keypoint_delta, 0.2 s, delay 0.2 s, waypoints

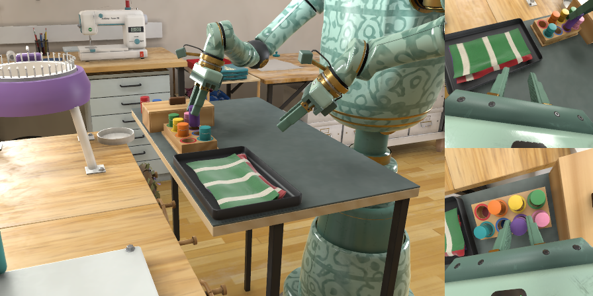R -77 340 1196, -35 93 -13, -36 0 93, 29. L 143 304 969, -69 71 16, 24 1 97, 39. Base. Camera 427, 0 35 94, 100 -1 0

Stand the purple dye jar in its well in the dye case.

R500504501499500503502501494 L500500500 B500500500
